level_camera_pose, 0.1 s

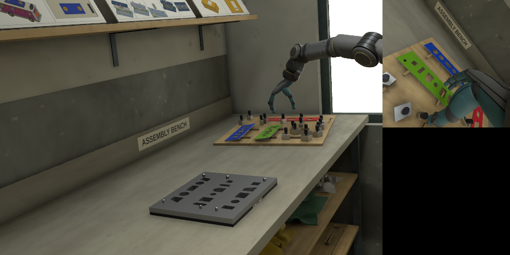R 323 328 1714, 15 99 -6, -90 16 41, 65, tips 13 1 105, 18 78 106, 3 78 105. Base. Camera 433, -2 21 98, 99 10 0
R581582678515599494410516541065t500500500i500500500m500500500 B500500500

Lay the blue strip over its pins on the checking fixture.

B505501500
